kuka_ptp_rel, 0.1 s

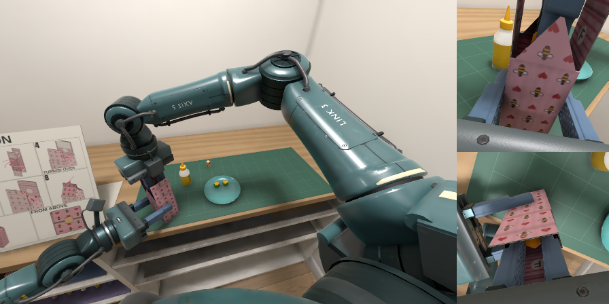R joints 111 12 -107 90 -69 78 48, 445 0 926, 0 0 -100, 41 -91 0, 19. L joints 52 50 -81 115 -114 2 -7, 443 5 866, 40 -90 -17, -91 -41 0, 51. Torso joints 307. Base. Camera 107 -41 1251, 72 -38 -59, -47 -89 0

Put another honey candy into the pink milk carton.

R: PTP_REL {A1 0.09, A2 0.01, A3 0.04, A4 0.01, A5 0.06, A6 0.09, A7 0.06}
R: GRIP(33.6)
L: GRIP(49.7)
